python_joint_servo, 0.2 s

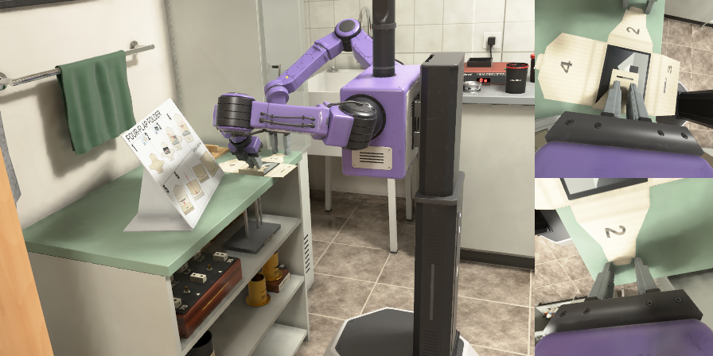R joints 131 39 37 112 93 71 -53, 464 -207 12, 0 -3 -100, 100 -6 0, 38. L joints 106 33 63 103 113 46 -55, 475 -14 30, -2 -59 -81, -100 5 -1, 15. Torso joints 651. Base. Camera -294 1541 626, 40 -85 -35, -91 -40 -8
right.servo_j([2.287, 0.678, 0.648, 1.958, 1.621, 1.232, -0.933])
right.gripper.move(0.038)
left.servo_j([1.857, 0.580, 1.104, 1.801, 1.967, 0.804, -0.955])
left.gripper.move(0.015)
torso.move(0.651)
base.move(0.000, 0.000, 0.000)

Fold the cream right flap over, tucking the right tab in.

right.servo_j([2.277, 0.669, 0.653, 1.951, 1.624, 1.229, -0.929])
left.servo_j([1.848, 0.573, 1.100, 1.792, 1.964, 0.799, -0.956])
